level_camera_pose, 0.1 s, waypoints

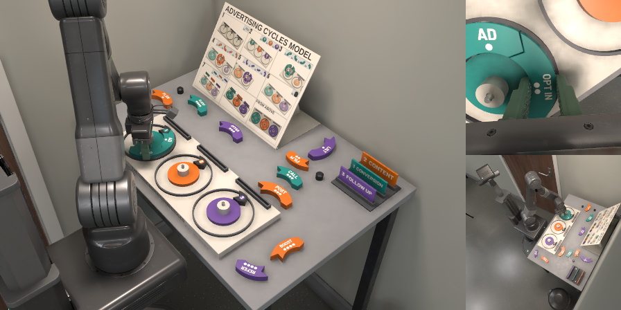R -248 996 1089, 0 100 0, 3 0 -100, 30. Base. Camera 1040, 0 68 73, 100 0 0
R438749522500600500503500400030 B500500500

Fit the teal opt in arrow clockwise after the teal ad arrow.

R438749522500600500503500400042
